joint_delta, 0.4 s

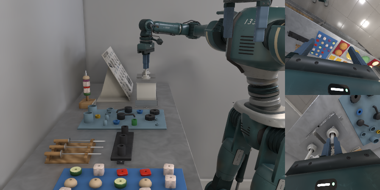R joints 127 95 -121 110 -91 96 -123, 341 -475 1079, 1 0 -100, 66 75 1, 11. L joints 149 67 -116 106 119 -112 39, 351 348 1294, 0 0 -100, 0 100 0, 110. Torso joints 492. Base. Camera 763 942 1341, -26 -93 -27, -96 27 0

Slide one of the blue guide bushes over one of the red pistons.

R499499499497504500498531 B500500500
